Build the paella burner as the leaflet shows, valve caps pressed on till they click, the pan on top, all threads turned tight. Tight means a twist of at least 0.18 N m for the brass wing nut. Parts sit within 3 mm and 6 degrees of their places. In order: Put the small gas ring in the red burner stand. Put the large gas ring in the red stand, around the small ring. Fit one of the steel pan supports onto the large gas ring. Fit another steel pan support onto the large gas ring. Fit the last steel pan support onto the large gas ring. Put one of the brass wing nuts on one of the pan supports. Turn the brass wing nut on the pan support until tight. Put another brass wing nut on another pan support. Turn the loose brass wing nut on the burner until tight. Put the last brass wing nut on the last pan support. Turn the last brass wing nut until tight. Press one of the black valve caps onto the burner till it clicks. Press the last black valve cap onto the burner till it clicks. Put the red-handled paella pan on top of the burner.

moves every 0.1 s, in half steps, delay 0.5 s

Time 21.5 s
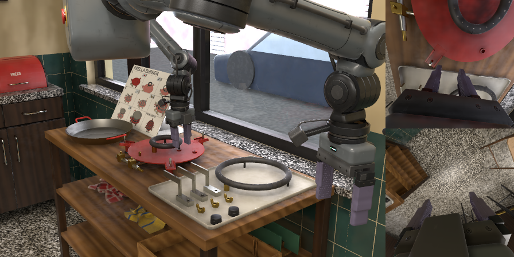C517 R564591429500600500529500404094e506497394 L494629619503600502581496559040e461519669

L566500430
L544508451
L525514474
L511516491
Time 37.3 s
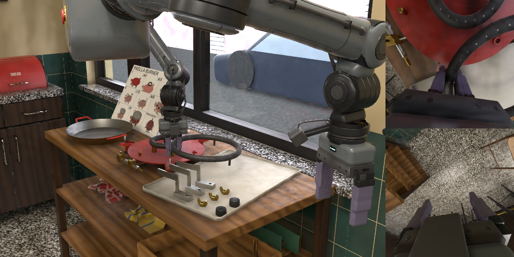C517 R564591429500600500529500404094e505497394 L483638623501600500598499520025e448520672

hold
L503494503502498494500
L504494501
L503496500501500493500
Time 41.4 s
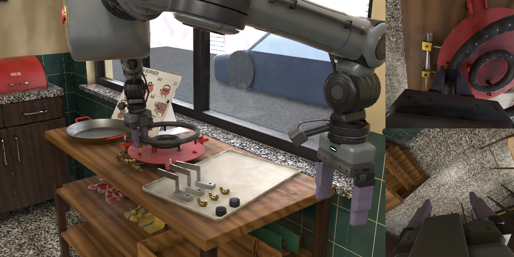C517 R564591429500600500529500404094e505497394 L451636643506600504580493560025e416503673

hold
L503496500
hold
hold
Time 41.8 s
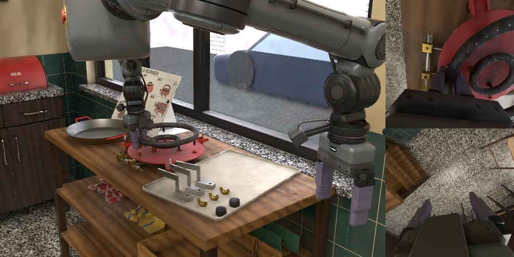C517 R564591429500600500529500404094e505497394 L451638643506600504579493561025e417504673

hold
hold
L503496503
hold
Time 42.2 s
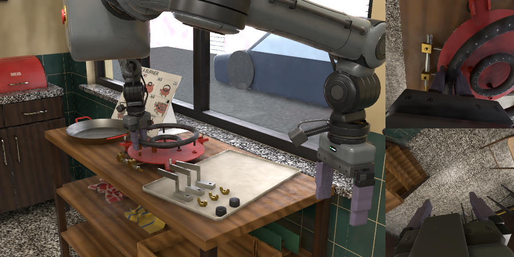C517 R564591429500600500529500404094e505497394 L451638643506600504579493561025e417505673

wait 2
L503498503
L502500504
L502502504
L502504504
L503506503
L503506503
L503506503
L502506501
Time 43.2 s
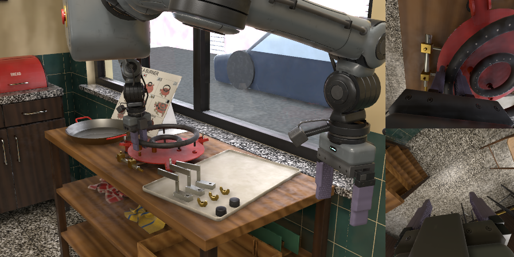C517 R564591429500600500529500404094e505497394 L451639643506600504579493561025e418505673

L502506501
L500506503
L502506504
L503508503
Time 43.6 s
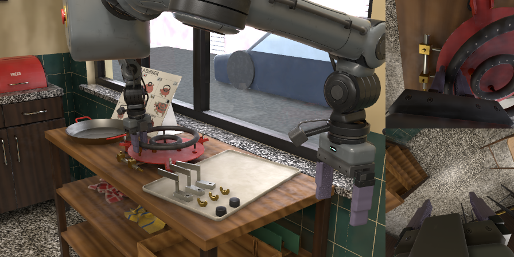C517 R564591429500600500529500404094e505497394 L451641643506600504579493561025e419507673

L503506503505500497500
L502502501
L502500501
hold
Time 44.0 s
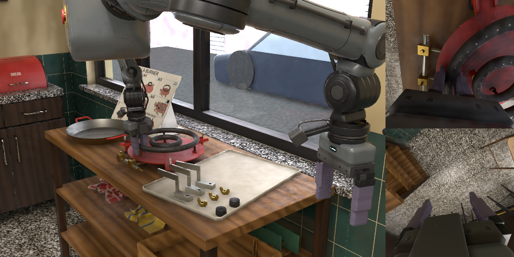C517 R564591429500600500529500404094e505497394 L451643643506600504579493561025e421508673

hold
L500496500
hold
hold
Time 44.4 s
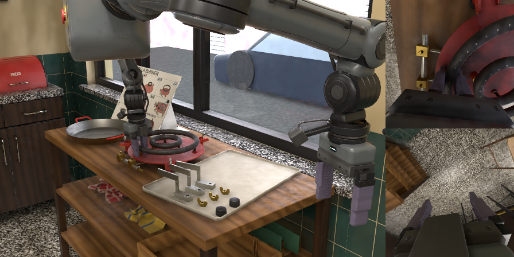C517 R564591429500600500529500404094e505497394 L451645643505600504579493561025e422510673

hold
L502500501500500500515
hold
hold
hold
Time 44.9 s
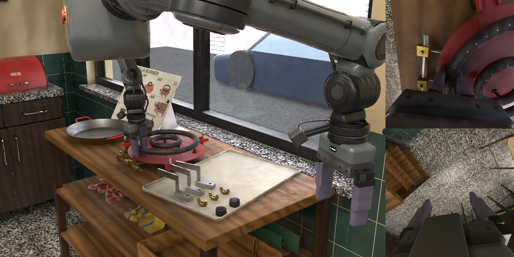C517 R564591429500600500529500404094e505497394 L451645643505600505579493561025e422510673

hold
L500500500
hold
L502496501
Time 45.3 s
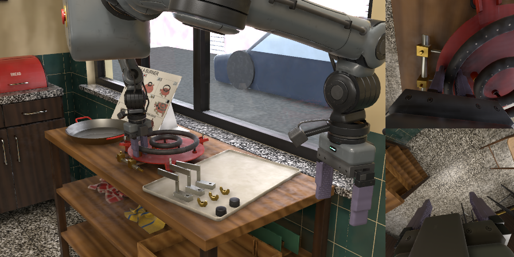C517 R564591429500600500529500404094e505497394 L451645643505600504579494561040e422510673

L502484501
L502464501
L503448503
L512442505500504500500
L528446507499514502484
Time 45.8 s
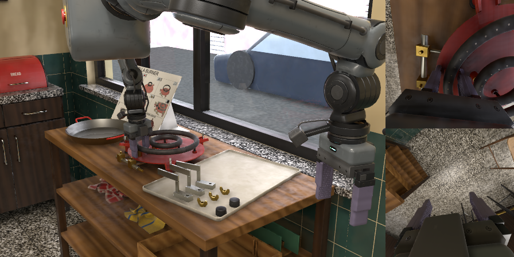C517 R564591429500600500529500404094e505497394 L451645643505600505579493561040e422510673

L560464516499532502500
L589482525499548502500
L611494530497556503500
L618498534499560504500
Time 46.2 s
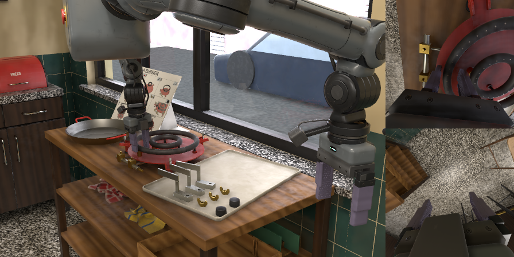C517 R564591429500600500529500404094e505497394 L451638644505600505579493561040e418505673

L621498533500564503500
L621500533500564503500e591528503
L620500535500562503500
L621500536500564503500
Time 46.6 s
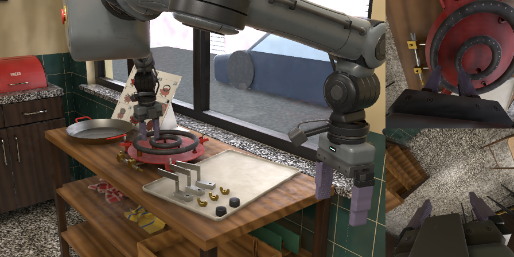C517 R564591429500600500529500404094e505497394 L466629648505600502593494536028e421505674

L618500534502564504500
L615502531503560503500
L599508528502552501500
L573518522502540501500e576510475
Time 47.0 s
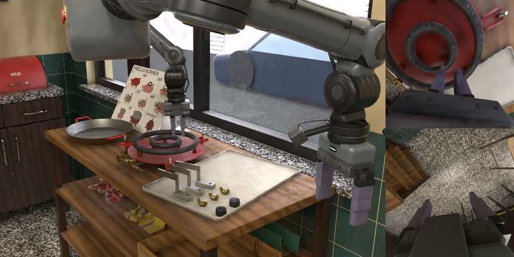C517 R564591429500600500529500404094e505497394 L490629654503600500600497495024e435510675

L539532512503522500500
L516540506501510498500
L502542501
L500536500
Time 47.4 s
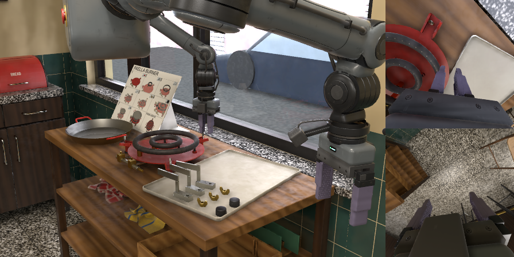C517 R564591429500600500529500404094e505497394 L519630662500600499584499445024e462516670

L500522500
L499510502
hold
hold
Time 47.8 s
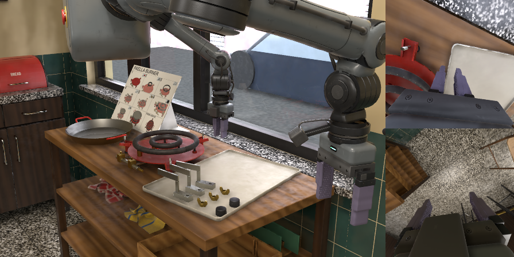C517 R564591429500600500529500404094e505498394 L527637665500600500574500433024e470520665

hold
hold
hold
L497500500
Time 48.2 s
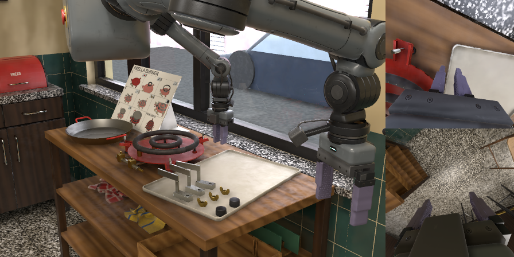C517 R564591429500600500529500404094e505498394 L527641665500600500574500433024e471522664

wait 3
L500504500
L500508500
L501520498
L501530498
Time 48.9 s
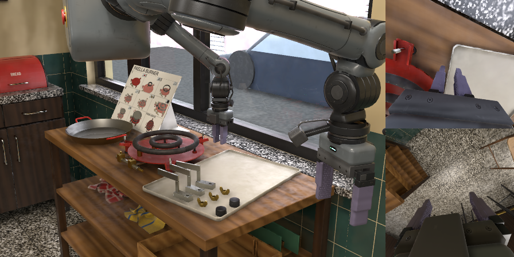C517 R564591429500600500529500404094e505498394 L526641665500600500574500433024e471522665

L500534500
L502534501
L500530500
L501522498
L500516500
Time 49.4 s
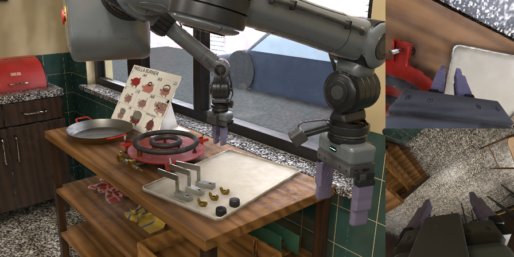C517 R564591429500600500529500404094e505498394 L527643665500600500574500433024e472523664

L499514502
L500510500
hold
hold
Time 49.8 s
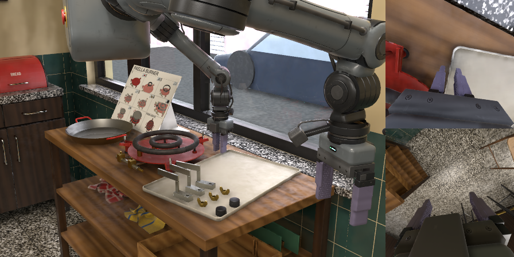C517 R564591429500600500529500404094e505498394 L527651664500600500574500433024e475529660

L500500500500500500476
hold
L500500500
hold
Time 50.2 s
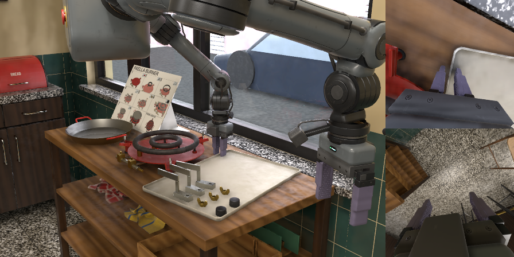C517 R564591429500600500529500404094e505498394 L527654665500600500574500433024e475530659

hold
hold
hold
L501500498
L503500497
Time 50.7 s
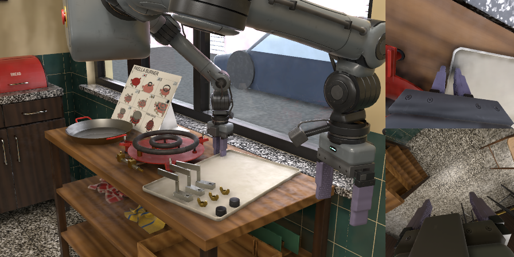C517 R564591429500600500529500404094e505498394 L527654665500600500574500433015e475530659

L511500491500504500500
L521500484500506500500
L531500476500508500500
L532500474500510500500
L532500474500508500500
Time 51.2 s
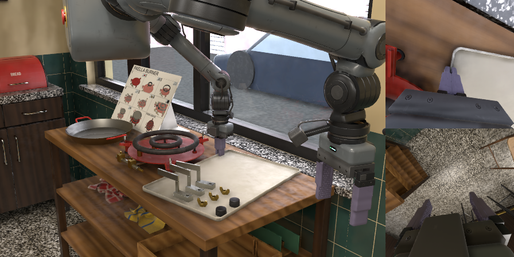C517 R564591429500600500529500404094e505498394 L527654664500600500574500433004e475530659

L532500474500508500500
L532500474500508500500
L532500474498508499500
L533500476498506499500
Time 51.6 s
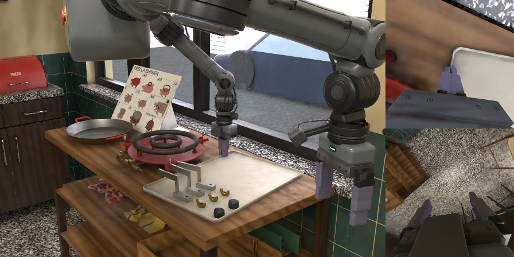C517 R564591429500600500529500404094e505498394 L531654661500600500571500429004e478531657

L532500477500506500500
L528500476500506500500
L522500480500506500500
L514500486
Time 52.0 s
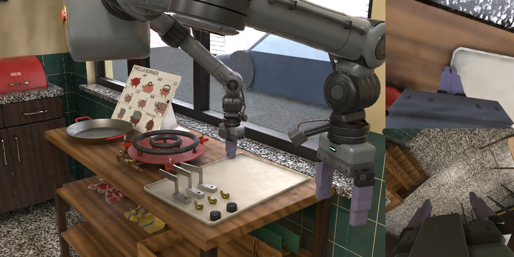C517 R564591429500600500529500404094e505498394 L539654655500600500564500423004e485532651

L508500494
hold
hold
hold
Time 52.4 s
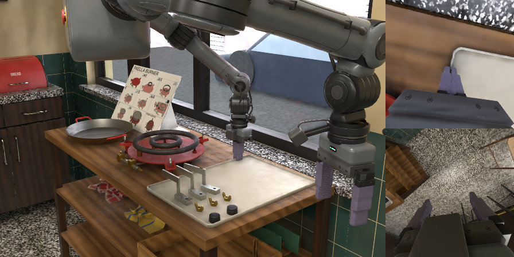C517 R564591429500600500529500404094e505498394 L544654650500600500560500420004e490533646

L503500497498498499520
hold
hold
hold
L500500500
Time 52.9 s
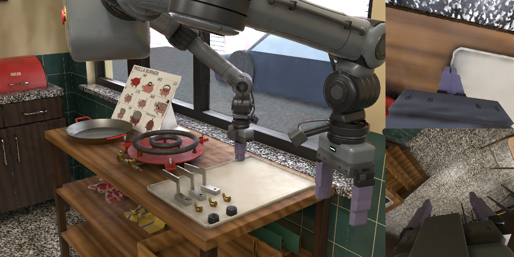C517 R564592429500600500529500404094e505498394 L545654650499600500559501419004e491533645

hold
hold
L500498500
L500492500
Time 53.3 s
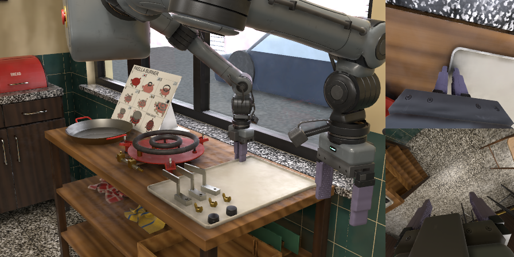C517 R564591429500600500529500404094e505498394 L545654649500600500560500420022e491533646

L500482500
L498476499500504500500
L495474491500508500500
L484472469500520500512
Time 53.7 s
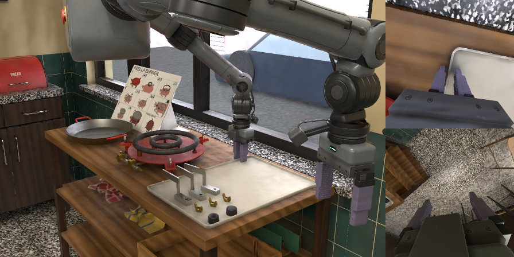C517 R564591429500600500529500404094e505498394 L545654649500600500560500420024e491533646

L471468442500540500500
L457466417500556500500e487464528
L452466402500566500500e493464520
L449466395500570500500e501470511
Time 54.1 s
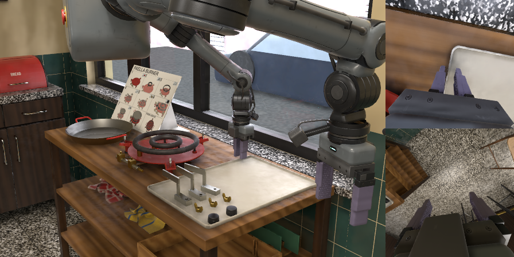C517 R564591429500600500529500404094e505498394 L545650649500600500558500419024e490531648

L446466393499572502500e513476500
L448466391499572502500
L448466391500572500500
L446464393500570500500
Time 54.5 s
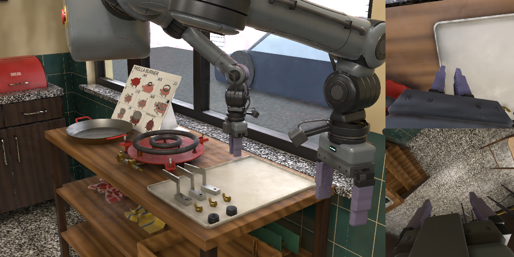C517 R564591429500600500529500404094e505497394 L538642635500600500528500404026e486524655

L448466394499570502500
L455470405499564502500
L459478421500554500500
L468490447502538501500
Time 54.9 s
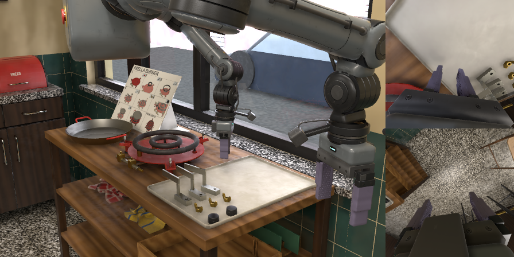C517 R564591429500600500529500404094e505497394 L526635611501600500474500404036e488518655

L482506475500518503500
L492514494499506502500
L496514502
L497510503
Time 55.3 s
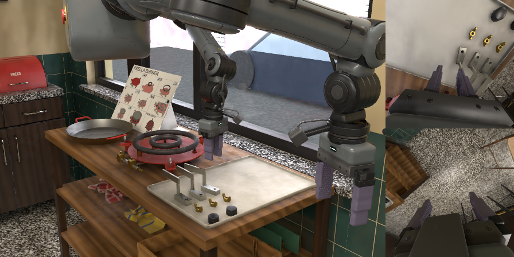C517 R564591429500600500529500404094e505497394 L514627587501600500427500432036e498516647

L499506502
L499504502
hold
hold
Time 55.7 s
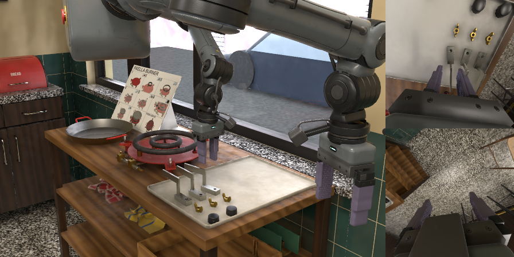C517 R564591429500600500529500404094e505497394 L511629584500600500421500439036e499518645

hold
hold
hold
hold
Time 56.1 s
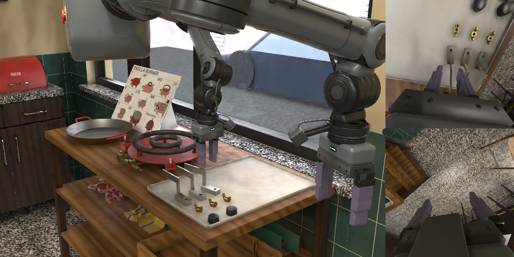C517 R564591429500600500529500404094e505497394 L511630585500600500421500439036e499519645

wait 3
L499504502500496500500
L496510502500490500500
L493514502500484500500
L490518502500480500500
L490522502500480500500
L494528501501486498500
L497532500501492498500
L498532499e502514491
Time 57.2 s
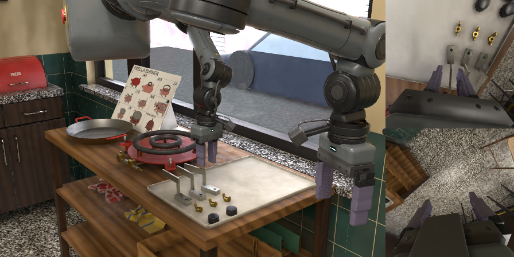C517 R564591429500600500529500404094e505497394 L510632585500600500424500435036e498520645

L500528500
L500520500
L500510500
hold
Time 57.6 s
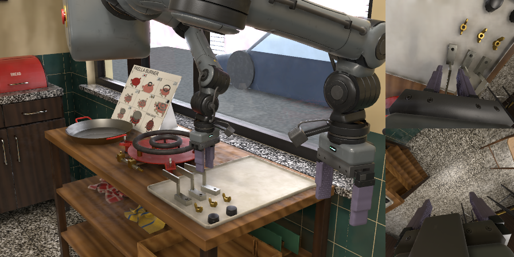C517 R564591429500600500529500404094e505497394 L509638585500600500433500425036e496525645

hold
L500500500500500500464
hold
hold
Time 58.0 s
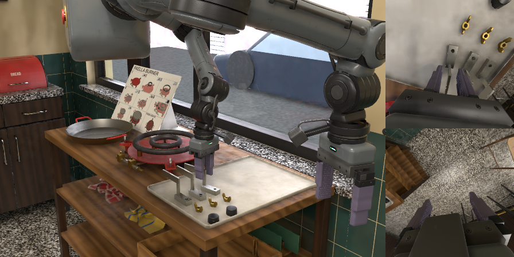C517 R564591429500600500529500404094e505497394 L509642585500600500434500425036e497527643

hold
hold
hold
hold
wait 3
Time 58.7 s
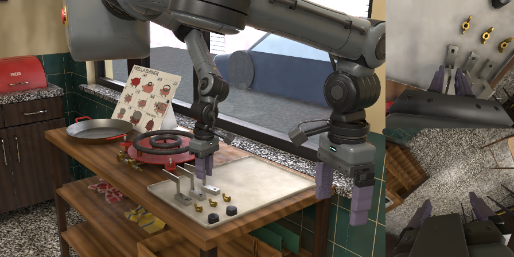C517 R564591429500600500529500404094e505497394 L509643585500600500434500425021e497527643

L500492500
L500478500
L502448501
L503420503
L501410511500496500500
L498418527499488502500
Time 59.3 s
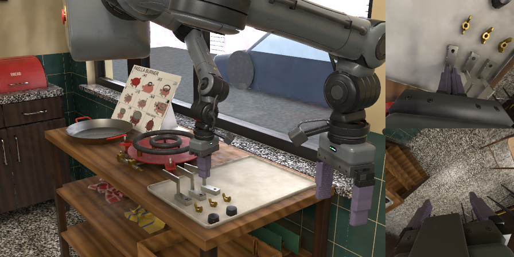C517 R564591429500600500529500404094e505497394 L509642585500600500434500425006e497527643

L494444563499474502500
L493470596500462500500e428462567
L489490616500454500500e410466571
L490498624500450500500
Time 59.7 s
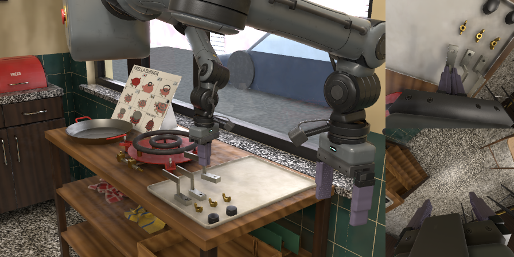C517 R564591429500600500529500404094e505497394 L509627586500600500435500424006e496518648

L490500627500448500500
L489500629500448500500
L490498630503448500500
L492498629503448500500
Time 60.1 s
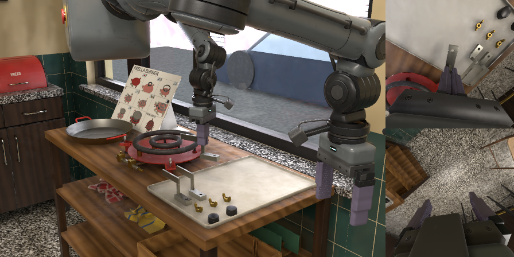C517 R564591429500600500529500404094e505497394 L507619605500600500457500410006e482510662

L493498627500448500500
L490498627500448500500e447486510
L489498629501448498500
L491498626501450498500
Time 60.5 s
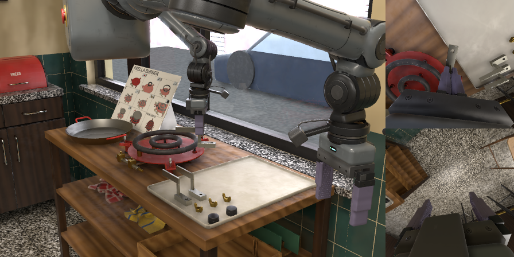C517 R564591429500600500529500404094e505497394 L505619634500600500496500400006e460506672

L490502612502454501500
L494504591502462501500
L497510557500478500500
L499514526501490498500
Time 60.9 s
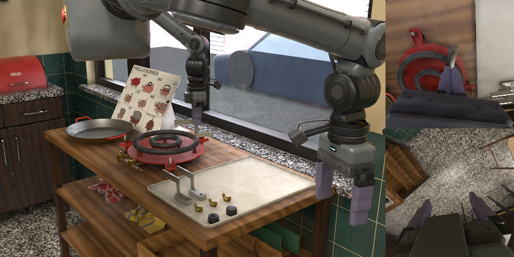C517 R564592429500600500529500404094e505497394 L504619658500600500530500405006e449504675

L501516506
L502514501
L502508501
L500504500
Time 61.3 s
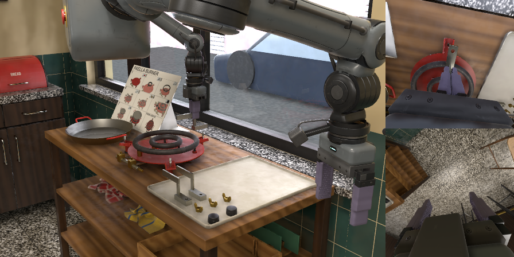C517 R564591429500600500529500404094e505497394 L502621682500600500560500420006e445504675

hold
hold
hold
hold
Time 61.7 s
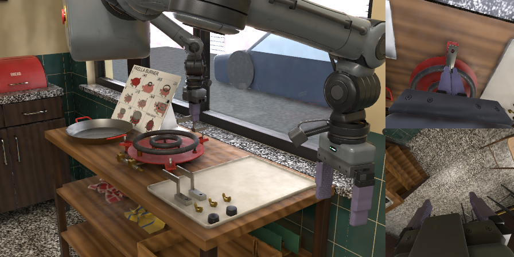C517 R564591429500600500529500404094e505497394 L502624683500600500561500421006e446505675

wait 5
L502502501499500502500
L502506501
L500508500
L500508500
L500508500
L500508500
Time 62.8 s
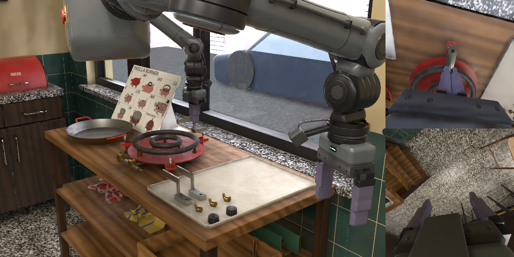C517 R564591429500600500529500404094e505497394 L502624683500600500561500421006e446506675

L500508500
L502508501
L502508501
L500506500
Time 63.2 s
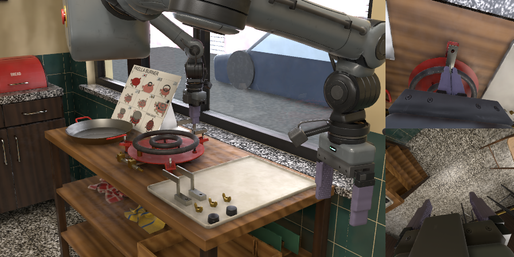C517 R564591429500600500529500404094e505497394 L502627683500600500561500421006e448507675

L500506500
L500508500
L500510500
L500508500
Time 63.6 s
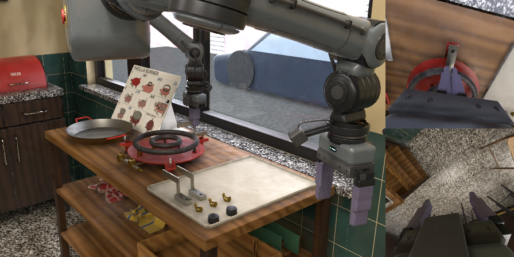C517 R564591429500600500529500404094e505497394 L502629683500600500561500421006e449508674

L499506502
L500508503
L500508500
L501506498e508498499
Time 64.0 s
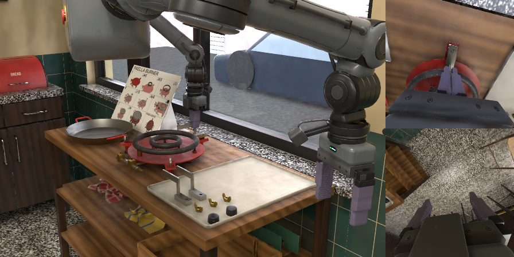C517 R564591429500600500529500404094e505497394 L502631683500600500561500421006e450509674

L500506500
hold
L499502502
L499502502500500500500
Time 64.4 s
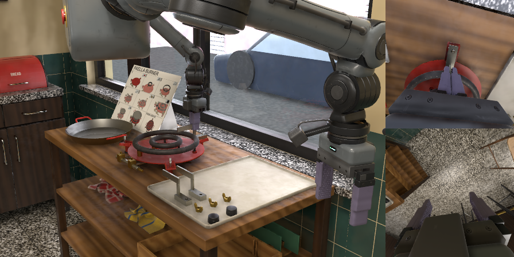C517 R564591429500600500529500404094e505497394 L502633683500600500561500421006e451510674

hold
hold
L500498500500500500500
hold
